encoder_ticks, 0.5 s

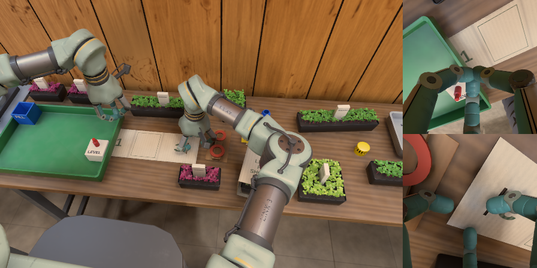R joints 79 24 -84 83 -130 104 116, 554 -91 3, 0 9 -100, -2 100 9, 42, tips 0 -29 133, 25 15 132, -25 14 133. L joints 100 28 -95 88 -117 109 -63, 544 138 126, 0 0 -100, 4 -100 0, 0, tips 0 11 143, 4 1 143, -7 0 142. Torso joints 301. Base. Camera 68 -235 759, 56 14 -82, 16 -99 -5
2950,2318,1092,2997,568,3230,3363,42,0,-29,133,25,15,132,-25,14,133,3183,2368,969,3050,719,3291,1329,0,0,11,143,4,1,143,-7,0,142,301,0,0,2048

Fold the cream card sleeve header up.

2946,2319,1094,2997,570,3226,3362,43,0,-30,134,25,15,132,-25,15,132,3183,2367,969,3050,719,3291,1329,3,0,11,143,0,1,141,-6,0,141,301,0,0,2048
